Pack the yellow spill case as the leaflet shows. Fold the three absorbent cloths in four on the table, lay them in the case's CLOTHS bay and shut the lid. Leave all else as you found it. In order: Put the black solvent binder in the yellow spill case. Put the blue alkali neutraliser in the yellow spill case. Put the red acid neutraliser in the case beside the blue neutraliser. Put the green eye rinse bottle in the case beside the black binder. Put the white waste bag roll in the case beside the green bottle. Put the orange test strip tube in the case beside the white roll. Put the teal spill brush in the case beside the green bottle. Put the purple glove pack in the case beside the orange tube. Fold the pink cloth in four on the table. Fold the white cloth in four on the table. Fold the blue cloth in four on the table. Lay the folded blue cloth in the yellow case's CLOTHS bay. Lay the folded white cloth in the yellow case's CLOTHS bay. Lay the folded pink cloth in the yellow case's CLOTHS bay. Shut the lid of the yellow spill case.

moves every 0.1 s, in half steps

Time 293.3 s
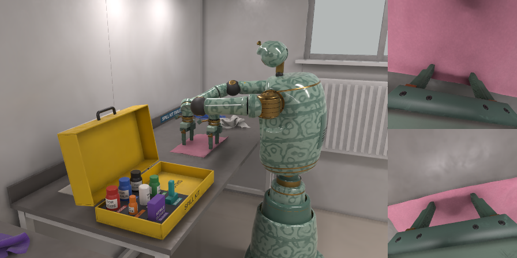C516 R490658724500600500545500589085e556579740 L528658705500600500544500590083e505582639

L500506500
hold
L502504499498500501503
R500506500
hold
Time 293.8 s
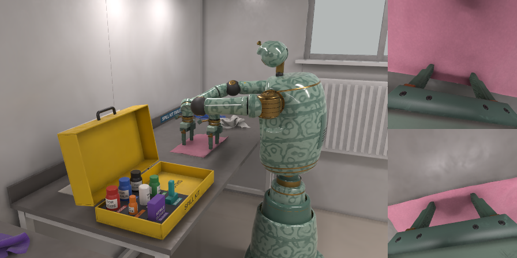C516 R490658724500600501545500589085e556579740 L528658705500600500544500590085e505582640

R502504499 L499504498500500500500
hold
hold
R500504500498500501496 L499504498498500501495
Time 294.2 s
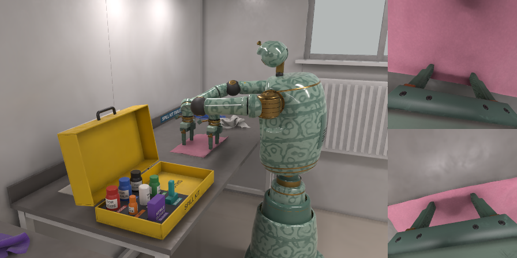C516 R490658724500600501545500589084e556579740 L528658705500600500544500590085e505583639

R499504498498500501490 L499504498498500501490
R500504496 L498504496
R500504496499500498496 L497504495500500500495
R500504496
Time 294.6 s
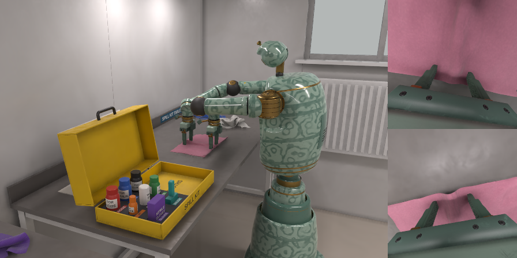C516 R490658724500600500545500589071e556579740 L527658705500600501544499590071e505582639

R498504496498500501496 L500504496498500501496
R498504496 L500504496
R500504496500498500495 L498504496500500500495
R499504494 L498504496
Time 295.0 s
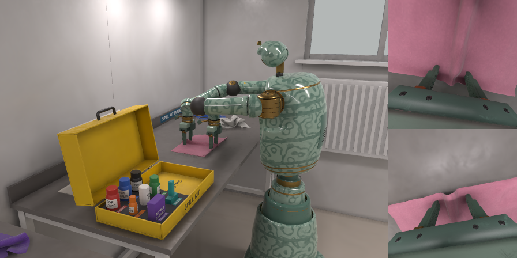C516 R489658723500600501544500590062e556579739 L527658705500600501544499590062e505582638

R499504494498500501495 L497504495498500501495
R498504496
R498504496499500498495 L498504496499500498495
hold
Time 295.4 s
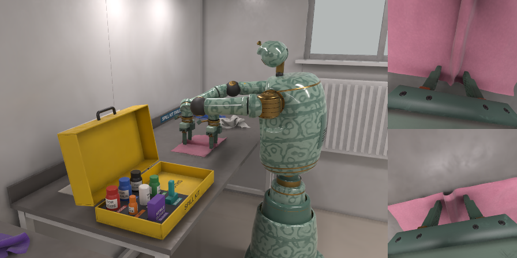C516 R489658723500600500545500589052e556580738 L527658704500600500544499590052e505582638

R500504496500500500495 L497504495498500501495
R500504496
R498504496498500501495 L500504496500500500496
L499504494
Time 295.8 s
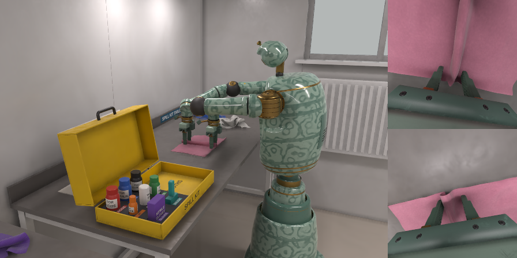C516 R489658722499600500545500589042e556580738 L527658703500600501544500590043e505582637

R500504496500500500496 L497504495500500500495
R500504496 L498504496
R500504496500500500495 L498504496498500501495
R500504496 L498504496
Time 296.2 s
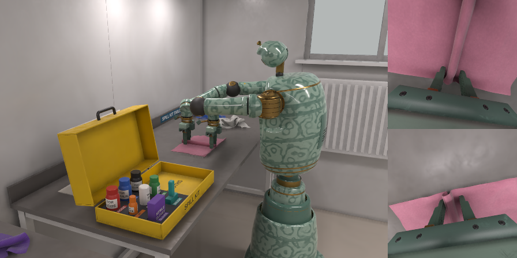C516 R488658722499600501545500589034e556580737 L526658703500600500544500590033e504582637

R500504496497500499495 L498504496500500500495
R497504495 L497504495
R497504495500500500495 L497504495500500500495
hold
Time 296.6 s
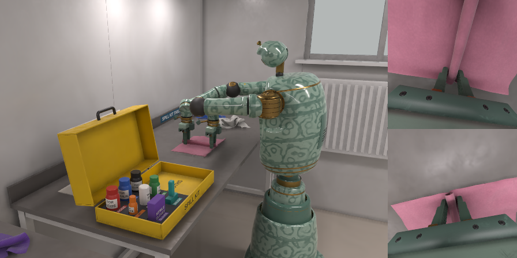C516 R488658721499600500545500589024e555581736 L526658702500600501544499590024e504582636

R501504497500498500495 L500504496497500499495
R500504496 L500504496
R500504496500500500495 L500504496500500500495
R500504496 L499504494
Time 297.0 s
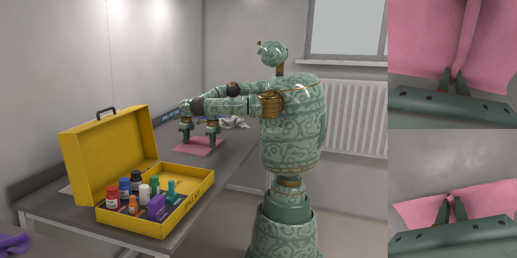C516 R488658720499600500545500589015e555581736 L526658702500600501544500590015e504582636

R498504496500500500495 L499504494500500500495
hold
R499504498500500500497 L500504496497500499497
R498504496
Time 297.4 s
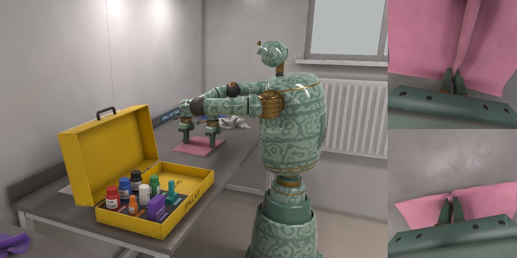C516 R488658720499600500545500589007e555581735 L525658701500600500544500590006e504582635

R498504496500500500495 L500504496500500500495
hold
R496504497 L500504496499500498500
hold
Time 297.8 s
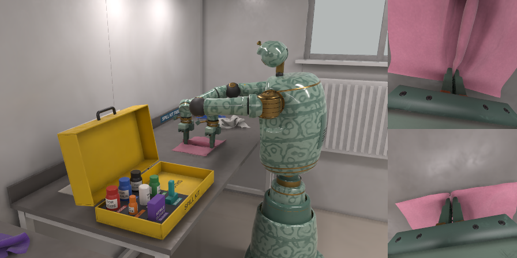C516 R487658719500600500545500589004e555582734 L525658701500600500544500590004e504582634

hold
hold
R499492498 L500492496
R499478498 L499478494
R496462497 L499462494
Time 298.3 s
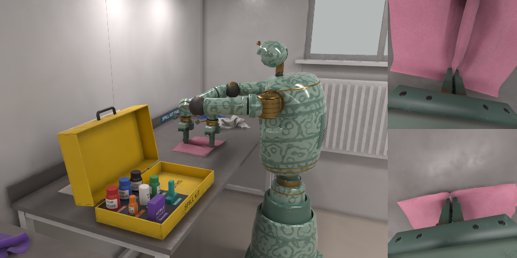C516 R487656719500600500545500589004e555580734 L525656700500600500544500590004e503580634

R499450494 L501452493
R499444494 L498446492
R499442494 L496444491
R500444496 L497444488497502499500
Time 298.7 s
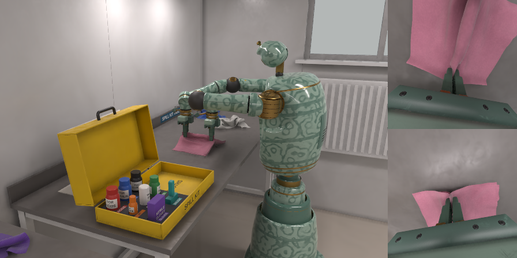C516 R487645718499600500545500589004e555573735 L524645699500600500544500590004e503573631

R500446496497504499500 L495446485499506498500
R500446496497514499500 L490448480499514498500
R503448496500520500500 L489450477499520498500
R503450496502522499500 L485450474498522501500
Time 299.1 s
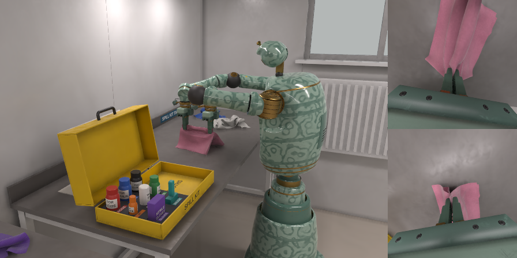C516 R487633717500600500552501585004e556566736 L521633695500600500552500585004e502566626

R504452498500524500500 L484452472498524501500
R503456496500524500500 L483456470500524500500
R503458496500524500500 L481458469499524498500
R501464493500524500500 L479464470498524501500
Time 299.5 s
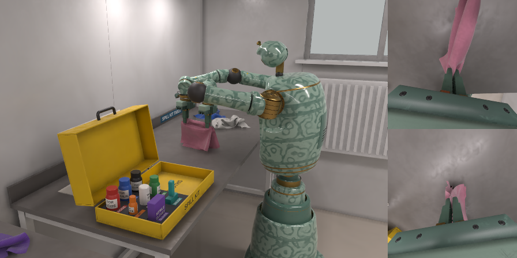C516 R487624716500600500567500574004e557560735 L517624689500600500567500574004e502561618

R501468493501524502500 L476468469499524503500
R501476488500526504500 L473476471499524503500
R498482487500526504500 L467482469500526504500
R497488486500526504500 L465488470499526507500
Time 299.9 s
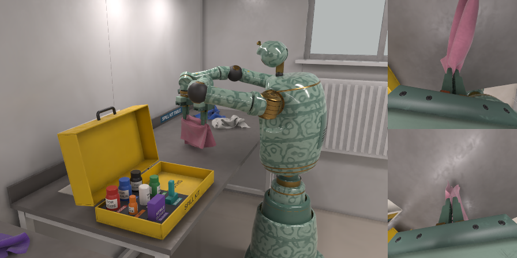C516 R487618714497600500580502561004e557557734 L511618682498600500579502561004e503560610

R497492484501526506500 L464492468499526507500
R497492486499526507500 L465494470499526507500
R499492485499526507500 L464494471501526506500
R499494485501526506500 L464492471501526506500
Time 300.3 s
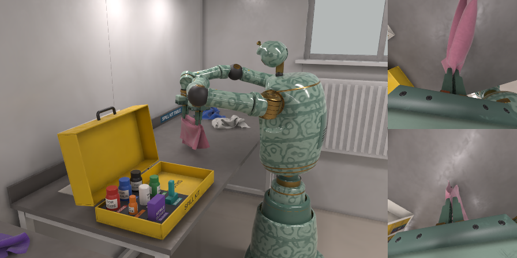C516 R486617711493600501590506544004e558555734 L503617676493600501590506544004e503563603

R497494484501526506500 L463494469501526506500e503522465
R497492484501526506500 L463494469499526507500
R498492483501526506500 L464494471499526507500
R498494483501526506500 L464494473499526507500
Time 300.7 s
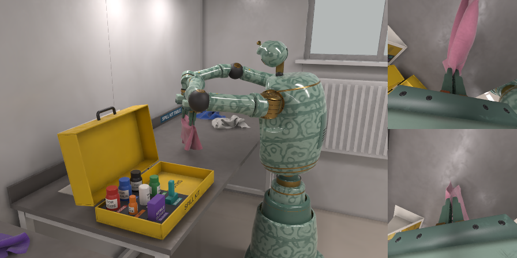C516 R485615707489599504596510525004e558553732 L495615669489599503596510526004e504567595

R497494484499526507500 L464494471501526506500
R497494486498526505500 L464494471501526506500
R499494485500526504500 L464494473499526507500
R498496483501528506500 L464496476499526507500
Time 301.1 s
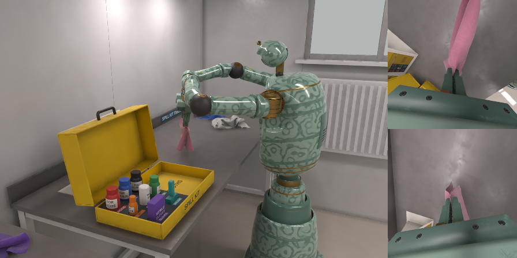C516 R484614704485599506599514506004e558552730 L486614664485599506599515506004e505570589

R497498481500526509500 L464500477499526507500
R499502480498526510500 L463502480497526508500
R499502480498524510500 L463502480498524510500
R498504479498524510500 L463504483499524512500
